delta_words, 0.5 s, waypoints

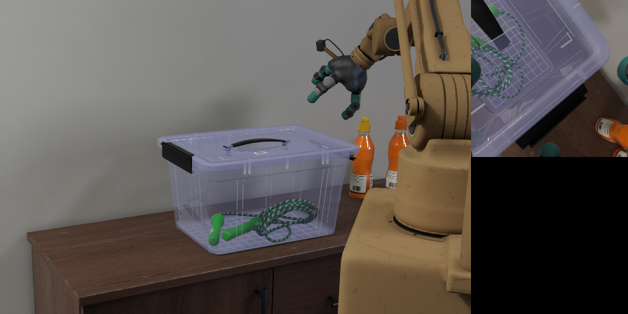R 236 313 1857, -59 76 28, 55 11 83, 117, tips 0 -69 119, 60 34 120, -60 35 119. Camera 650, 0 25 97, 100 -2 0

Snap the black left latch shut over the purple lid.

R right 50 down 42 away 28 tipnear 10 ccw 5 tipleft 18 close 1t500500500i500500500m500500500
